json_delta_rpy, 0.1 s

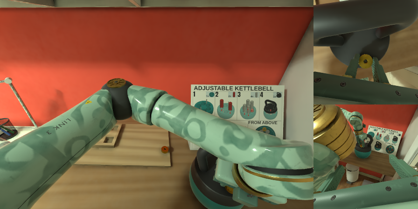R 107 -347 282, 80 57 -19, 59 -72 35, 110. L 436 -79 145, 38 -2 -93, -6 -100 0, 31. Base. Head 22 31. Camera 190 33 502, 79 32 -52, 37 -93 0

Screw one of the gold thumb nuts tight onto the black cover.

{"left": {"position": {"x": 0.1, "y": 0.1, "z": -1.0}, "grip": 0.42}}
